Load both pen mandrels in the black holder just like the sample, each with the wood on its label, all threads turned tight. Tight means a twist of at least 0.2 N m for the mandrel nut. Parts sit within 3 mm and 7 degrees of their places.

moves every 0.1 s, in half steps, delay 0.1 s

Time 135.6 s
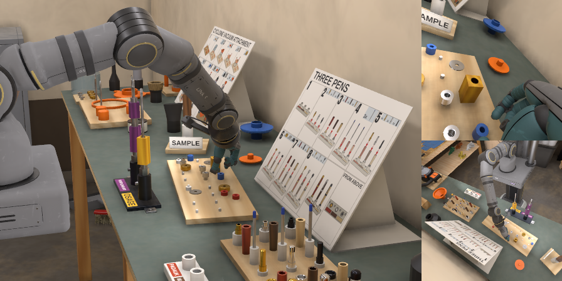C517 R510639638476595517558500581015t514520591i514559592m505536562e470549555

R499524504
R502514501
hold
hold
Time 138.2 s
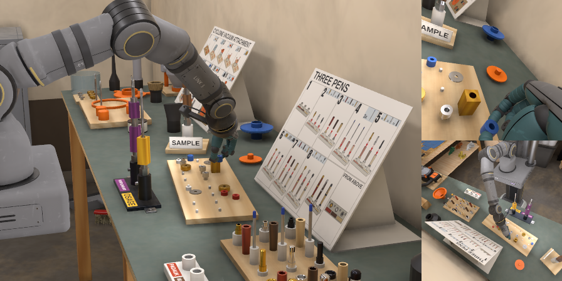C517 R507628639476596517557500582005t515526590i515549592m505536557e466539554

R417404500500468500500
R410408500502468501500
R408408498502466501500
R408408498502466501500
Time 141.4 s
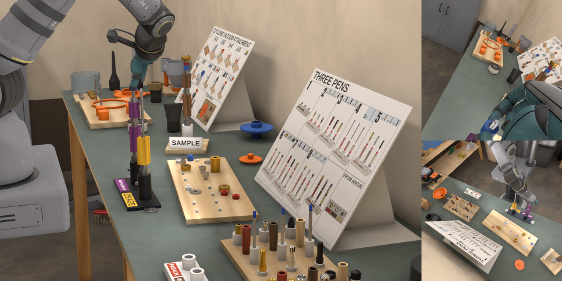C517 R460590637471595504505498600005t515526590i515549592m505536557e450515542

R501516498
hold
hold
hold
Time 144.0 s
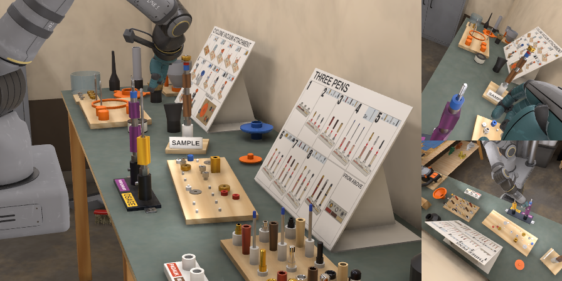C517 R474590629472596507516498599016t514519590i514560592m505536562e450515537

R589596440497528498500
R589596443498528496500
R590596442498528496500
R589594443498526496500
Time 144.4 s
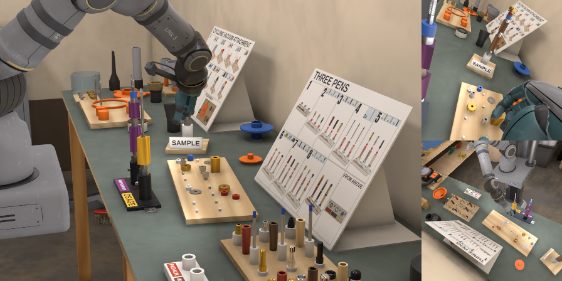C517 R489606620474596510531499595016t514519590i514560592m505536562e456522534

R590594442497528498500
R588594442498528499500
R587594444497528498500
R580586449498524496500
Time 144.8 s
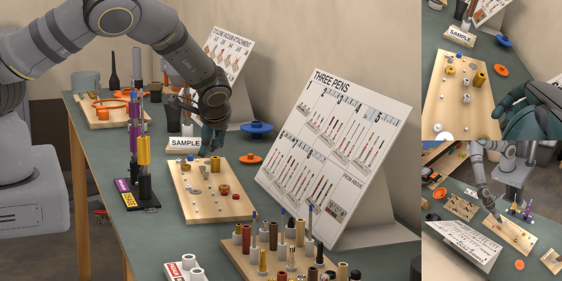C517 R504622611476596513546500589016t514519590i514560592m505536562e463531531

R571576455498522496500
R557560464500518497500
R542546471498514499500
R526526484
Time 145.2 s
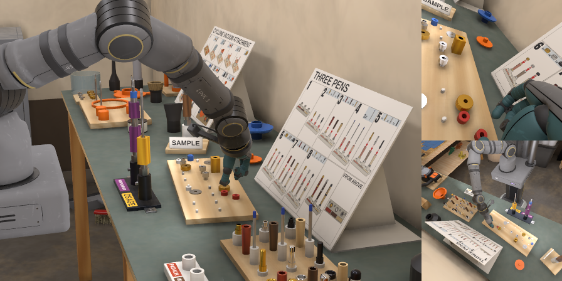C517 R515634603479597514556500583016t514519590i514560592m505536562e468541530

R511514491
hold
hold
R500498500
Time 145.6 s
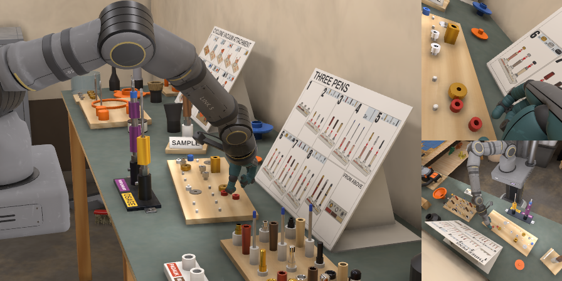C517 R518637602480597514558500581016t514519590i514560592m505536562e469544530

hold
hold
hold
R499498502
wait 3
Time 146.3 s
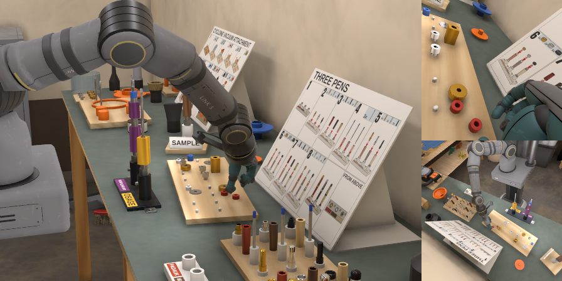C517 R518637602480597514558500581016t514519590i514560592m505536562e469544530

R497514515
R495528528
R496538529
R499534519
R500524507
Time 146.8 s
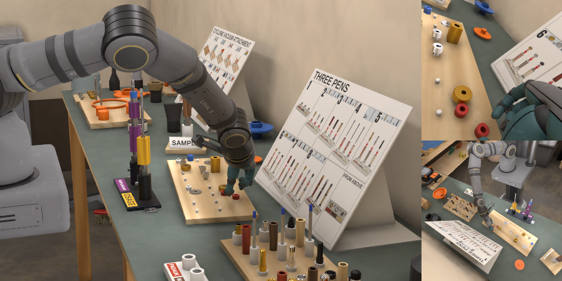C517 R517640606480597514558500581016t514519590i514560592m505536562e471546533

R499512502
hold
Rt500503500i500497500
Rt500505500i500495500
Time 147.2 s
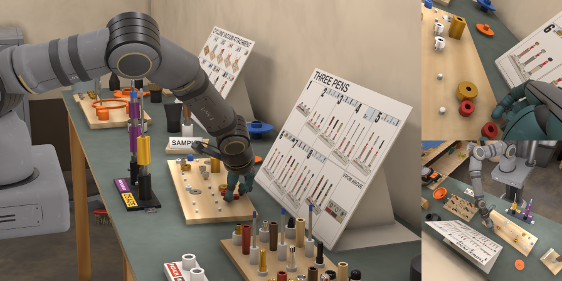C517 R517643607480597514558500581016t514519590i514560592m505536562e471549534

Ri500495500
Ri501495500
Ri501494500
Rt500501500i501495500
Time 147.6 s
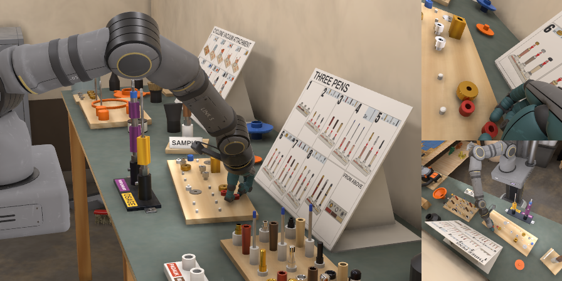C517 R517643607480597514558500581009t514524590i514555592m505536562e471549534

Rt500502500i500494500
Rt500503500i500494500
Rt500500499i500498498
Rt500500499m500500499
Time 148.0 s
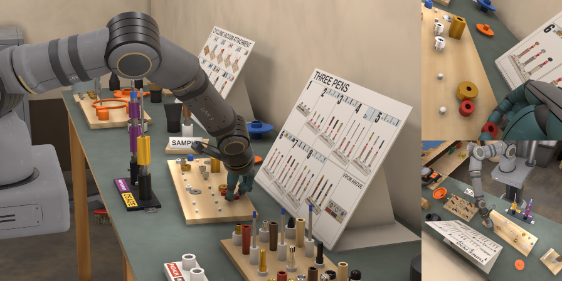C517 R517643607480597514558500581005t514525591i515549593m505536562e471548534

Rm500500498
Rt501503499i501498499
Ri500498500m500500498
hold
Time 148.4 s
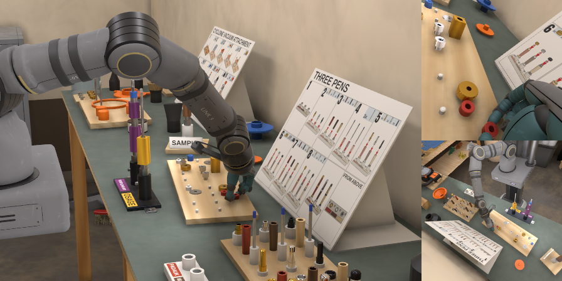C517 R517643607480597514558500581006t514525590i515549591m506536560e471549534

hold
hold
R497472500
R492444504
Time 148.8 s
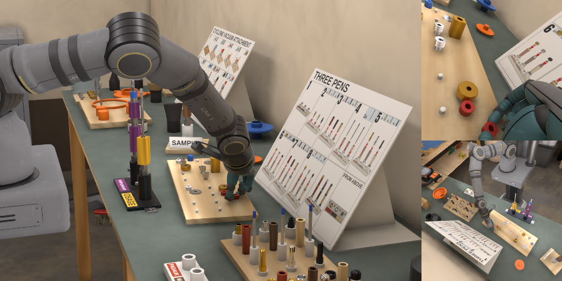C517 R517643607480597514558500581005t515525590i515549592m506536559e471548534

R472416515501496498500
R450404529501492498500
R428402540501488498500
R418404547502486501500
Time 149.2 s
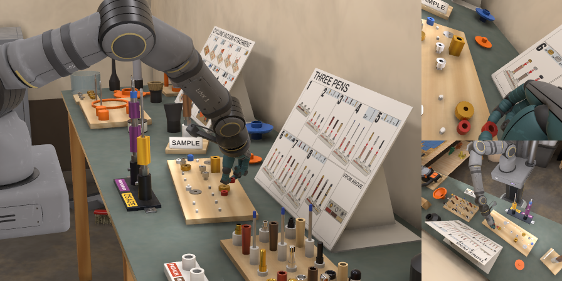C517 R513632609480597514557499582005t515525590i515549592m506536559e468539533

R411408550502484501500
R408408550502482501500
R408408550502482501500
R408408550500482500500
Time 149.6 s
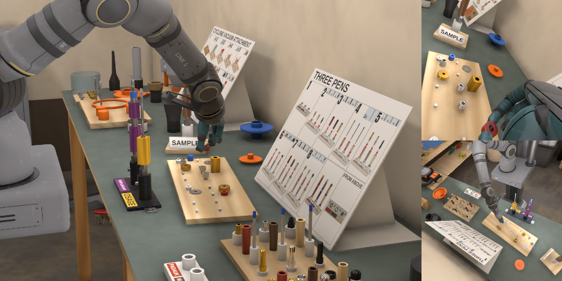C517 R499616617480597514550498587005t515525590i515549592m506536559e460526535

R410408551502484501500
R408408550502484501500
R408408550502484501500
R411410550500484500500
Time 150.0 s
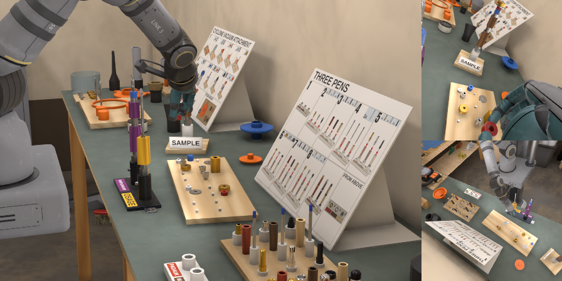C517 R482599626478597512541498591005t515525590i515549592m506536559e448514538

R418416547500484500500
R427426541502486501500t499501500i501497499m500500499
R444442531502490501500
R457456523502492501500
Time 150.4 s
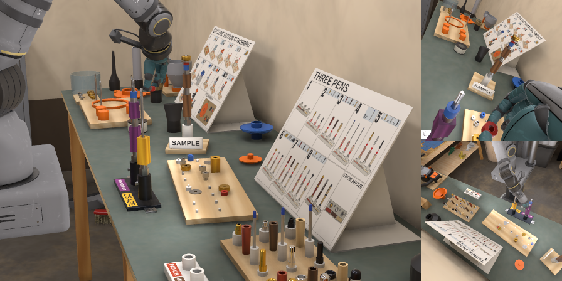C517 R469587633478597510533498594005t515525590i515549592m506536559e440509540

R475474514
R488486506
hold
hold
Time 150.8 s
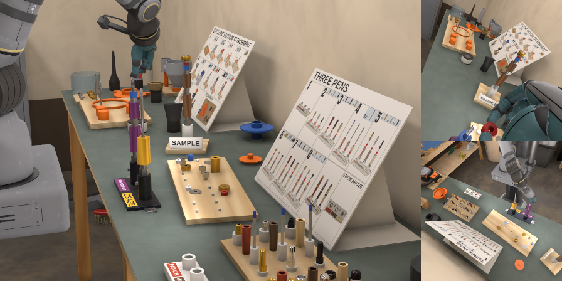C517 R464581636477597510530497595005t514525591i516549592m506536558e436507541

hold
hold
hold
R502500497
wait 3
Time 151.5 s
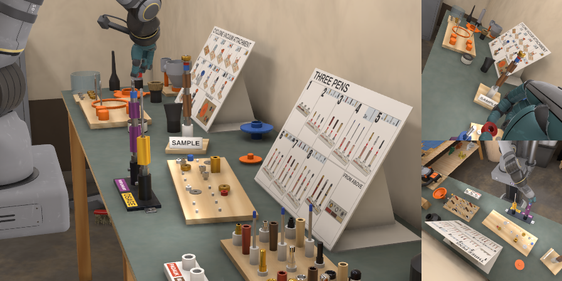C517 R464581636477597510530497595005t514525591i516549592m506536558e436507541

R494500501
R487500505
R481500506
R484502506
R489504502
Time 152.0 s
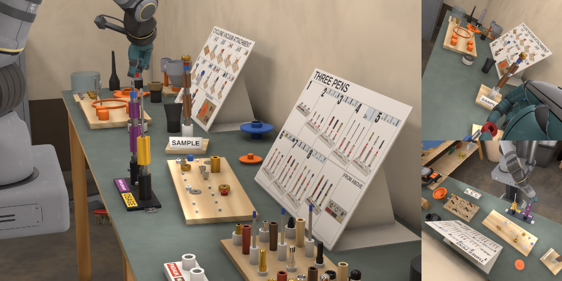C517 R461581637477597510530497595005t514525591i516549592m506536558e435507542

R496508499
R498510499
R501512498
hold
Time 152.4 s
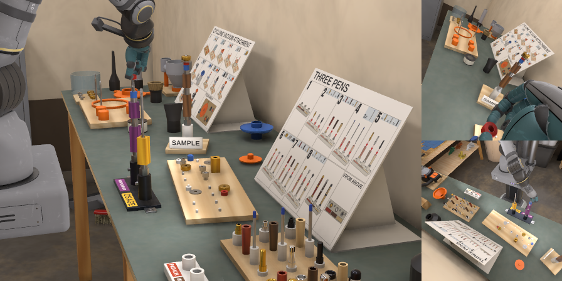C517 R460583637477597510530497595005t514525591i516549592m506536558e435507542

hold
hold
R501500498
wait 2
R501514498
